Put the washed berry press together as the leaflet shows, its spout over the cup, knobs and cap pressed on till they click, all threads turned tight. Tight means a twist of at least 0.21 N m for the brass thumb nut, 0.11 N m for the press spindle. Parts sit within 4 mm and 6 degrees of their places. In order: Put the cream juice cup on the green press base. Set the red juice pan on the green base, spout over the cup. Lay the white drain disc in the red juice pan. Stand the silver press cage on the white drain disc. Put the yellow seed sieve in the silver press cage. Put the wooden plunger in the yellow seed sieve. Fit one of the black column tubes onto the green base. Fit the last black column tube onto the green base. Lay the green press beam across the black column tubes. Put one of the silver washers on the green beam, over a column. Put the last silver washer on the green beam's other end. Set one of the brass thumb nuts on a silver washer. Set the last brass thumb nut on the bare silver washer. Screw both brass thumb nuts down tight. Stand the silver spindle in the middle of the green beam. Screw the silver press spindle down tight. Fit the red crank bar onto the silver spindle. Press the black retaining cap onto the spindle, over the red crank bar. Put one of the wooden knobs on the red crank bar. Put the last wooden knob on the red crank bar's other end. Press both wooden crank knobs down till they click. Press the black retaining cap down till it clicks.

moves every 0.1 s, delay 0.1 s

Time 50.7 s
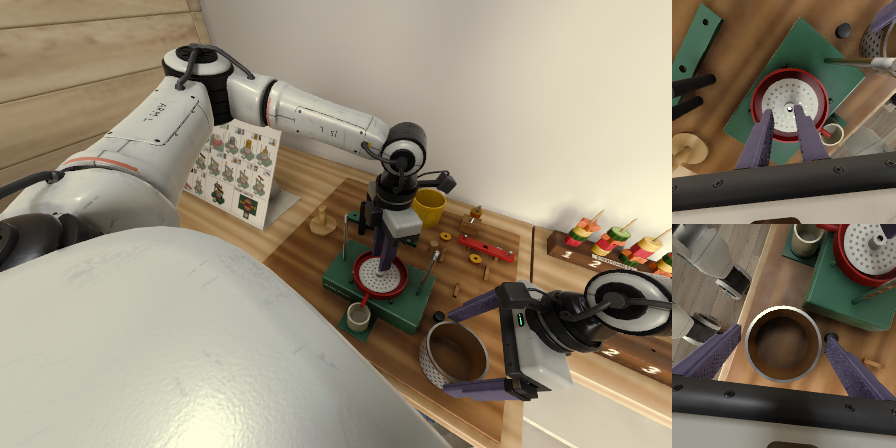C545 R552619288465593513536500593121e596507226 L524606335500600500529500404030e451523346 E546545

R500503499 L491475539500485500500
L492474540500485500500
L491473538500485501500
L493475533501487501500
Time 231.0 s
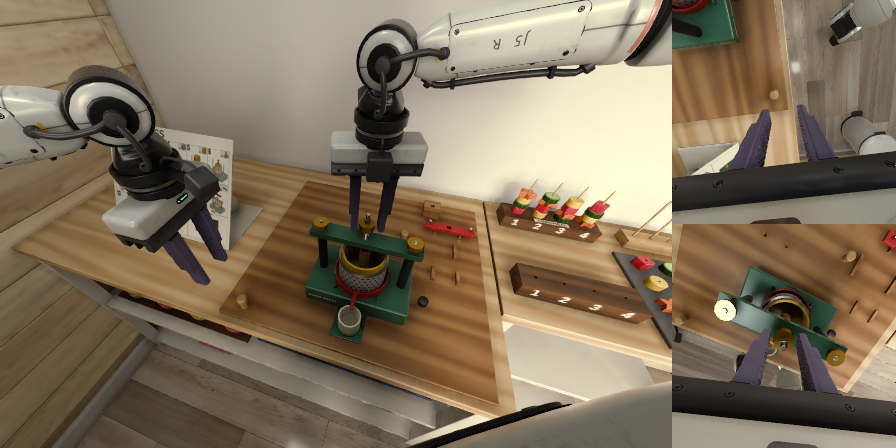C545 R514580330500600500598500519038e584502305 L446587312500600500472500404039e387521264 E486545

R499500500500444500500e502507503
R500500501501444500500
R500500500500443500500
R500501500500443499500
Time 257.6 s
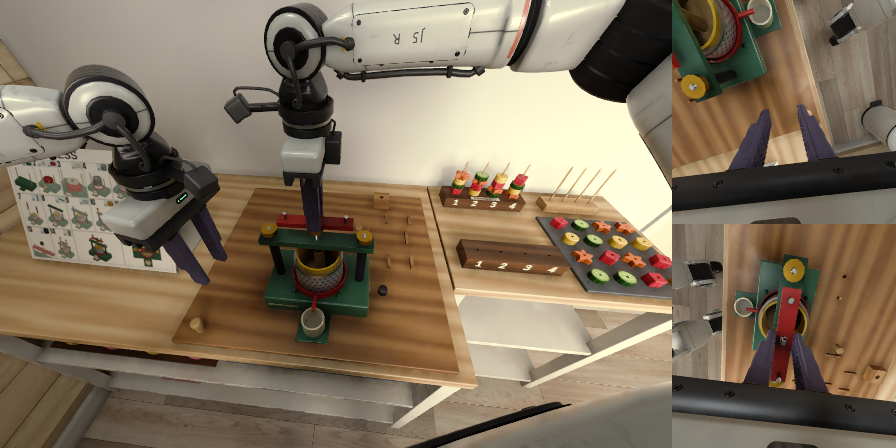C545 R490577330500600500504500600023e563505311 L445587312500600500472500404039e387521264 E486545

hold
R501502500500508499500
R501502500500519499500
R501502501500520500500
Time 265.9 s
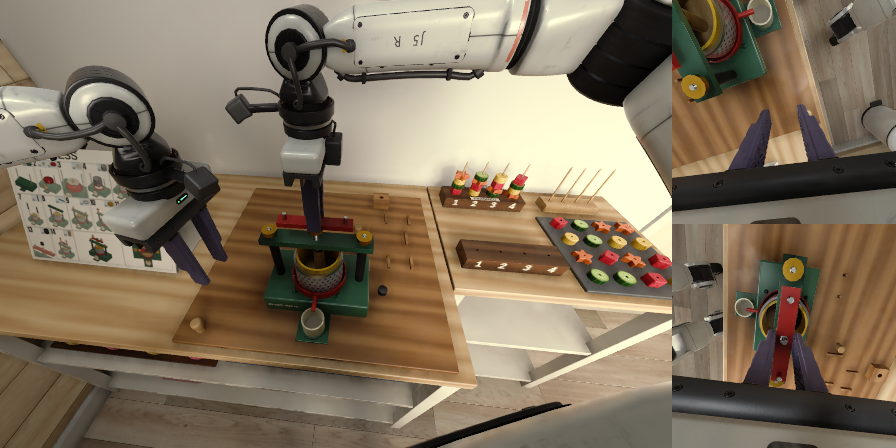C545 R490577330500600500511500599024e562505311 L445587312500600500472500404039e387521264 E486545

R499502500
R501502500
hold
hold
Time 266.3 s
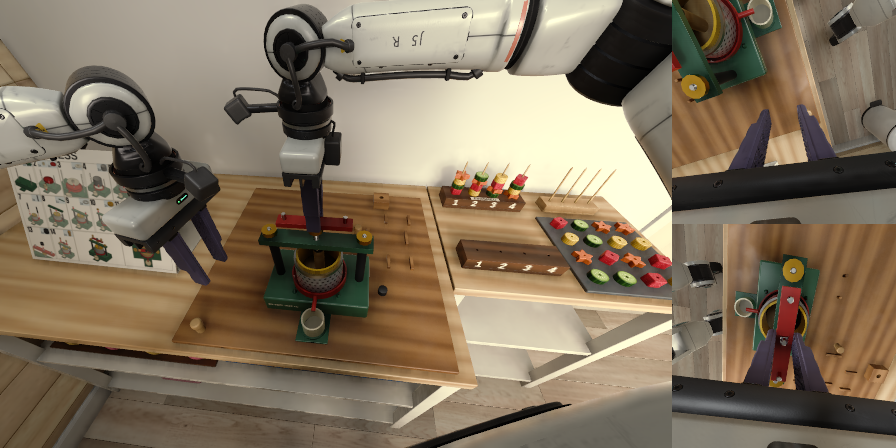C545 R490577330500600500510500599024e563505311 L445587312500600500472500404039e387521264 E486545

hold
R501502502
R501502503
R501502504
hold
R501502501
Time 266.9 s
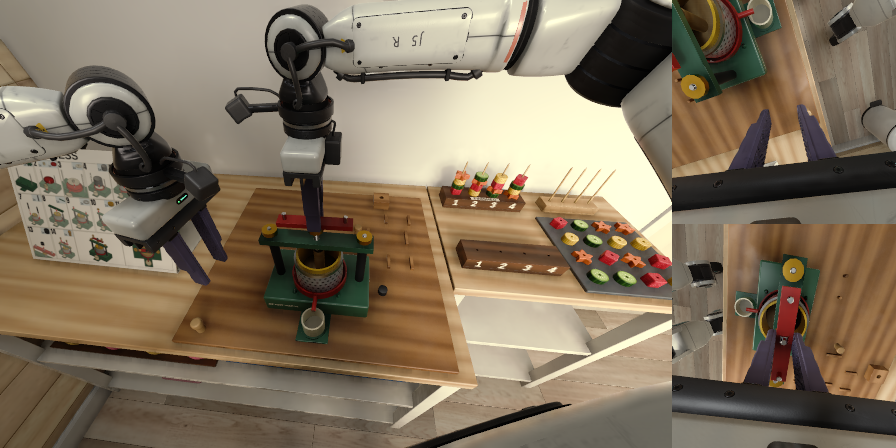C545 R490577331500600500510500599024e563505311 L445587312500600500472500404039e387521264 E486545

R501502498
R500502497
R500502496
R500502499
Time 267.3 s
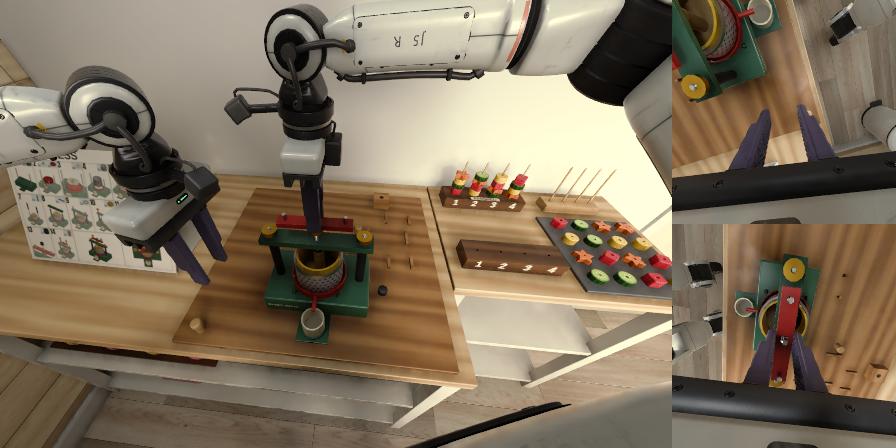C545 R490577330500600501510499599024e563505311 L445587312500600500472500404039e387521264 E486545

R500502501
hold
hold
hold
R500502501500504500500e499496498
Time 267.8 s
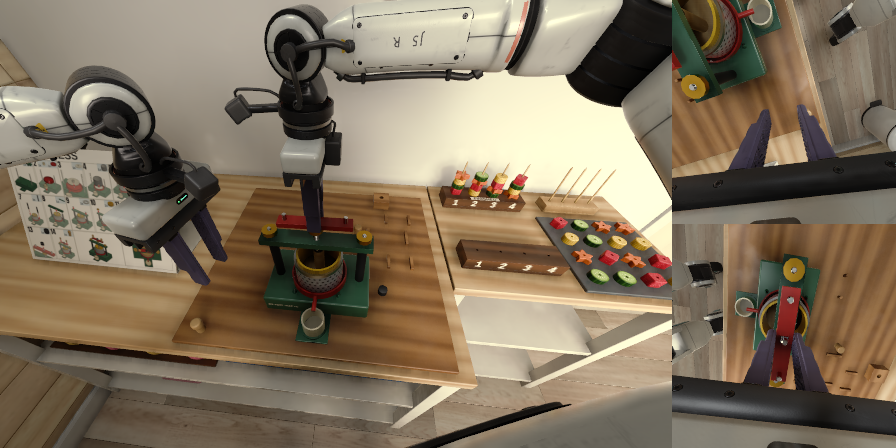C545 R490577330500600500510500599024e563505311 L445587312500600500472500404039e387521264 E486545

R500502501500508500500
R500502500500508500500
R500502500500506500500
hold
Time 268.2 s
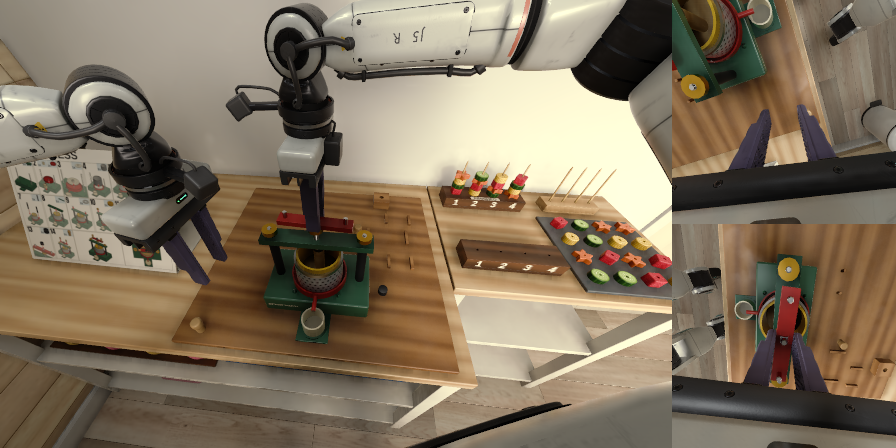C545 R490577330500600500520500598024e562503310 L445586312500600500472500404039e387521264 E486545

R500502500500502500500
hold
hold
R500502500500501500500
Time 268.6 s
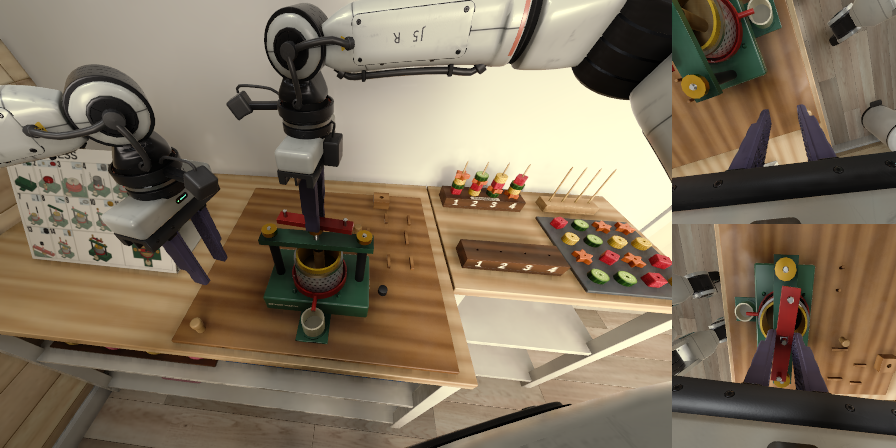C545 R490577330500600500522500597024e562503310 L445586312500600500472500404039e387521264 E486545

hold
R500502500500502500500
hold
R500502500500502500500
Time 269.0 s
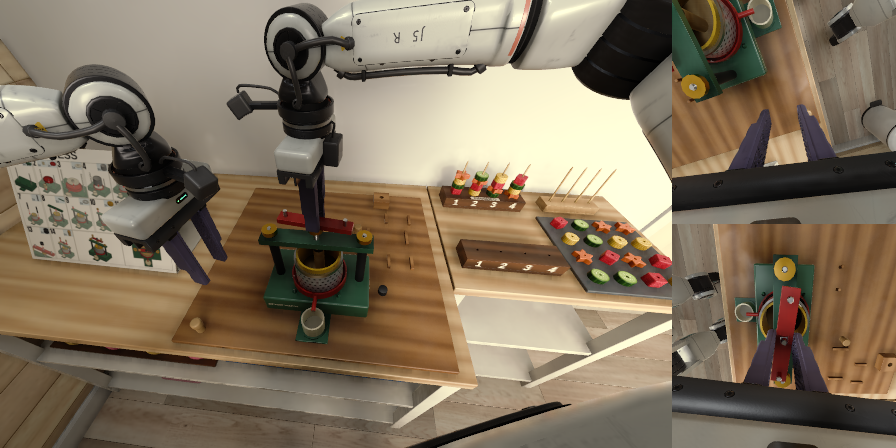C545 R490577330500600500524500597024e562503310 L445586312500600500472500404039e387521264 E486545

R500502500500503500500
R500502500500504500500
R500500500500500500500
hold
hold
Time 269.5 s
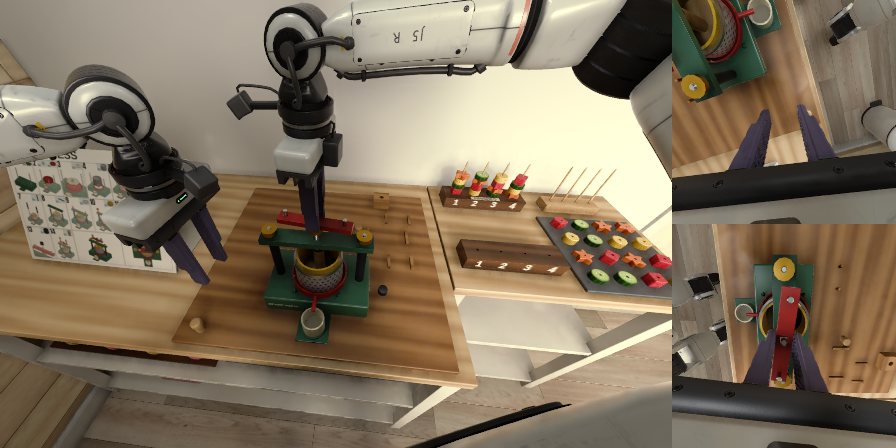C545 R490577330500600500524500597024e562503310 L445586312500600500472500404039e387521264 E486545

hold
hold
R500500500500501500500
R500500500500503500500
hold
R500500500500503500500
R500500500500504500500
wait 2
R500500500500499500500
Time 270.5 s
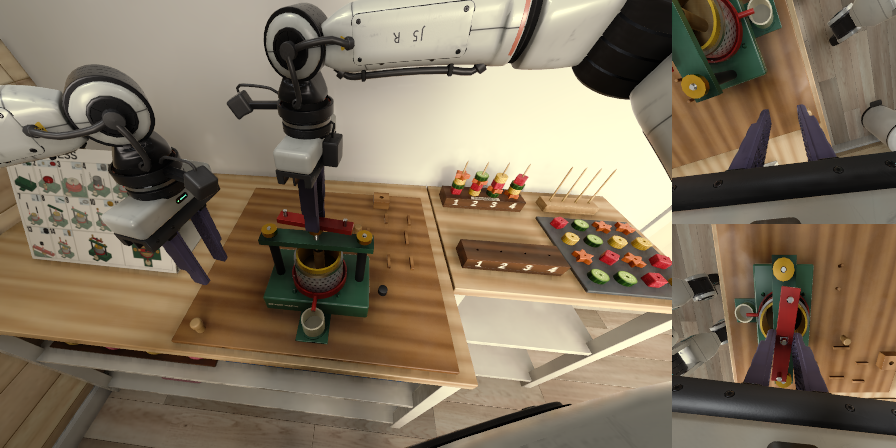C545 R490577330500600500525500597024e562503310 L445586312500600500472500404039e387521264 E486545

R500500500500494500500
R500500500500491500500
R500500500500490500500
R500500500500493500500
